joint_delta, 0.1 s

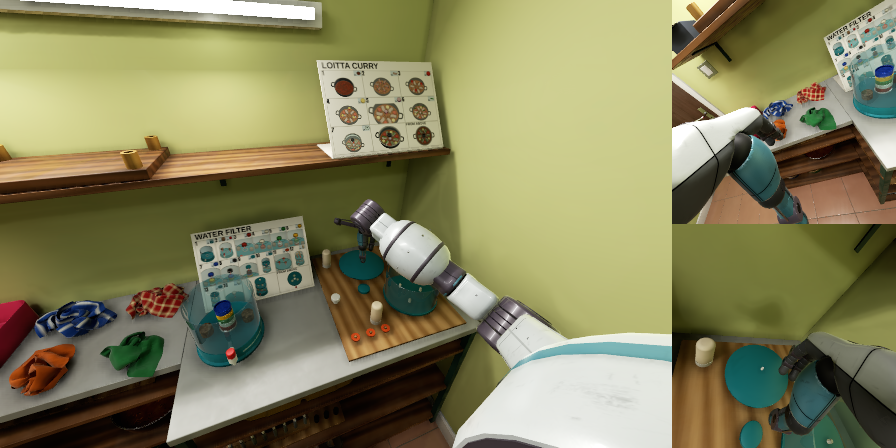R joints 35 48 -15 94 19 -91 62, 695 -565 173, 0 1 -100, 59 -80 -1, 60, tips 21 18 153, 34 98 154, 9 98 155. L joints 22 64 -8 129 50 -81 38, 550 372 286, 0 0 -100, -100 0 0, 119, tips 21 13 152, 30 -130 154, 6 -130 154. Torso joints 558. Base. Head -33 31. Camera 118 -49 762, 72 -47 -52, -55 -84 0

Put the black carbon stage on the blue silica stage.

R502511513445480503540501t500500500i500500500m500501500 L502500500501500499500500 B500500500
